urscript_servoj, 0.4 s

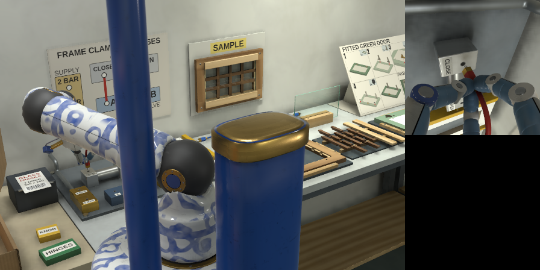R joints -35 76 -64 72 60 42 5, 731 -40 901, 38 -32 -87, 76 -43 49, 2, tips 0 -6 145, 9 4 146, -10 4 146. Torso joints 583. Base. Camera -719 455 1587, 78 -50 -38, -54 -84 -2
servoj([-0.6146, 1.3233, -1.1246, 1.2544, 1.0503, 0.7368, 0.0935])
rq_move(252)
set_thumb([0.000, -0.006, 0.145])
set_index([0.009, 0.004, 0.146])
set_middle([-0.010, 0.004, 0.146])
set_torso([0.583])
set_base([0.000, 0.000, 0.0000])

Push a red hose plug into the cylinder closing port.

servoj([-0.6133, 1.3397, -1.1192, 1.2472, 1.0475, 0.7289, 0.1026])
rq_move(255)
set_thumb([0.000, -0.003, 0.143])
set_index([0.002, 0.001, 0.141])
set_middle([-0.003, 0.001, 0.142])
